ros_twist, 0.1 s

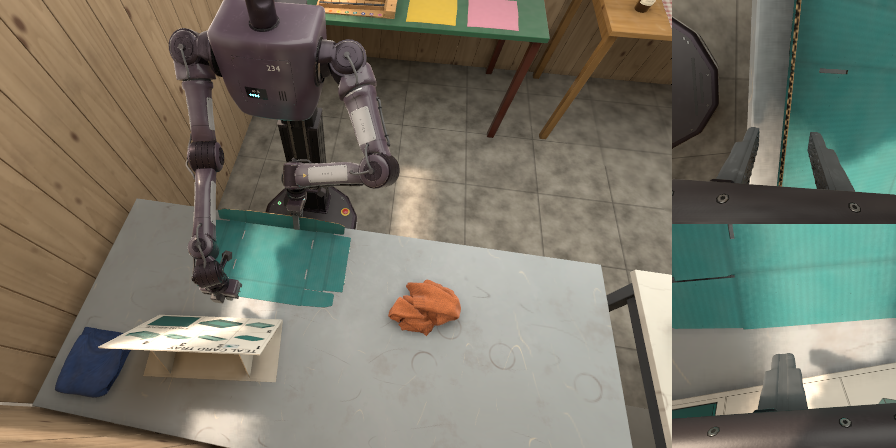R 632 -79 67, 0 0 -100, -2 100 0, 0. L 310 75 40, 34 0 -94, 94 1 34, 46. Base. Camera 924 356 1231, -46 -10 -88, -17 99 -3

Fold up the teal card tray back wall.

right_twist: {linear: {x: 0.000, y: 0.000, z: 0.000}, angular: {x: 0.00, y: 0.00, z: 0.00}}
right_gripper: {position: 0.001}
left_twist: {linear: {x: -0.002, y: -0.003, z: 0.003}, angular: {x: 0.00, y: 0.00, z: 0.00}}
left_gripper: {position: 0.038}
cmd_vel: {linear: {x: 0.000, y: 0.000}, angular: {z: 0.00}}
